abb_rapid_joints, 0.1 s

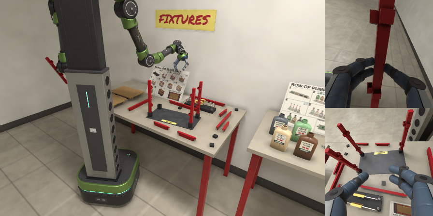R joints 41 18 91 -66 -109 -154, 273 -583 1086, -70 12 -71, 28 95 -11, 40, tips 0 -30 146, 12 28 146, -12 28 147. L joints 11 -20 118 -75 -95 -157, 209 441 1051, -69 50 -51, 47 86 20, 14, tips 0 16 145, 12 -15 145, -12 -15 145. Torso joints 766. Base. Camera -1261 -613 1477, 89 10 -44, 12 -99 1
T_ROB_R: MoveAbsJ [41.4,17.8,91.1,-65.8,-109.3,-153.8], vmax, fine, tool0;
T_ROB_R: g_MoveTo 40.3;
T_ROB_R: Set_thumb [0.0,-29.5,145.9];
T_ROB_R: Set_index [11.5,27.9,146.3];
T_ROB_R: Set_middle [-11.5,27.7,146.8];
T_ROB_L: MoveAbsJ [10.5,-19.9,117.9,-75.2,-95.1,-156.6], vmax, fine, tool0;
T_ROB_L: g_MoveTo 14.0;
T_ROB_L: Set_thumb [0.0,15.9,145.1];
T_ROB_L: Set_index [11.5,-15.3,145.3];
T_ROB_L: Set_middle [-11.5,-15.2,145.2];
Set_torso [765.6];
Set_base [0.0,0.0,0.0];

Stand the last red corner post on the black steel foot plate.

T_ROB_R: MoveAbsJ [41.5,17.7,91.3,-65.7,-109.3,-153.8], vmax, fine, tool0;
T_ROB_R: Set_thumb [0.0,-29.4,145.9];
T_ROB_R: Set_index [11.5,27.7,146.2];
T_ROB_R: Set_middle [-11.5,28.3,146.7];
T_ROB_L: MoveAbsJ [10.5,-20.0,118.1,-75.2,-95.0,-156.7], vmax, fine, tool0;
T_ROB_L: g_MoveTo 0.0;
T_ROB_L: Set_thumb [0.0,-8.1,134.1];
T_ROB_L: Set_index [11.5,5.8,135.2];
T_ROB_L: Set_middle [-11.5,5.8,135.2];
Set_base [-16.9,-32.8,-6.1];
